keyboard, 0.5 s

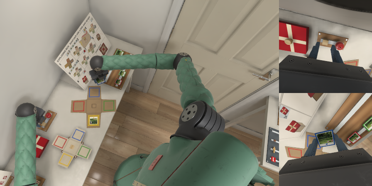R -122 1204 593, 0 100 0, 87 0 49, 55. L -445 1205 291, 0 100 -1, 36 1 93, 38. Base. Camera 2076, 11 92 39, 99 -12 0

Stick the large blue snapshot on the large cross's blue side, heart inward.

R> a33 f32 s58 e23 x3
